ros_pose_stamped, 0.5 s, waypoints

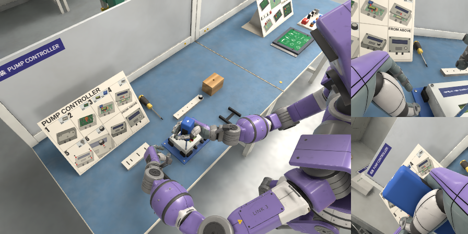R 510 192 216, 44 90 -3, 90 -44 2, 5, tips 16 31 122, 22 59 124, 5 44 119, -12 52 120. L 540 236 107, -12 -70 -71, -99 17 0, 13, tips 15 -27 124, 15 -67 125, 6 -43 75, -10 -40 66. Base. Camera 214 596 1006, 35 -48 -80, -82 -57 -2
right_pose: {position: {x: 0.5097, y: 0.1917, z: 0.2163}, orientation: {x: -0.605, y: -0.387, z: -0.594, w: 0.364}}
right_gripper: {position: 0.0049}
right_thumb: {thumb_x: 0.0163, thumb_y: 0.0313, thumb_z: 0.1222}
right_index: {index_x: 0.0216, index_y: 0.0587, index_z: 0.1238}
right_middle: {middle_x: 0.0050, middle_y: 0.0436, middle_z: 0.1194}
right_ring: {ring_x: -0.0118, ring_y: 0.0520, ring_z: 0.1202}
left_pose: {position: {x: 0.5396, y: 0.2359, z: 0.1073}, orientation: {x: 0.594, y: -0.707, z: 0.247, w: 0.293}}
left_gripper: {position: 0.0128}
left_thumb: {thumb_x: 0.0150, thumb_y: -0.0272, thumb_z: 0.1242}
left_index: {index_x: 0.0153, index_y: -0.0666, index_z: 0.1252}
left_middle: {middle_x: 0.0063, middle_y: -0.0434, middle_z: 0.0745}
left_ring: {ring_x: -0.0100, ring_y: -0.0403, ring_z: 0.0663}
base: {forward: 0.0000, left: 0.0000, turn_left: 0.000}

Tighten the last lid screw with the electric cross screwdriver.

right_pose: {position: {x: 0.5097, y: 0.1917, z: 0.2112}, orientation: {x: -0.607, y: -0.387, z: -0.592, w: 0.363}}
right_gripper: {position: 0.0000}
right_thumb: {thumb_x: 0.0155, thumb_y: 0.0432, thumb_z: 0.1198}
right_index: {index_x: 0.0206, index_y: 0.0535, index_z: 0.1225}
right_middle: {middle_x: 0.0050, middle_y: 0.0431, middle_z: 0.1191}
right_ring: {ring_x: -0.0116, ring_y: 0.0504, ring_z: 0.1198}
left_pose: {position: {x: 0.5396, y: 0.2361, z: 0.1072}, orientation: {x: 0.594, y: -0.707, z: 0.247, w: 0.293}}
left_gripper: {position: 0.0131}
left_thumb: {thumb_x: 0.0154, thumb_y: -0.0265, thumb_z: 0.1248}
left_index: {index_x: 0.0151, index_y: -0.0670, index_z: 0.1253}
left_middle: {middle_x: 0.0062, middle_y: -0.0434, middle_z: 0.0745}
left_ring: {ring_x: -0.0099, ring_y: -0.0403, ring_z: 0.0664}
base: {forward: 0.0001, left: -0.0002, turn_left: 0.000}
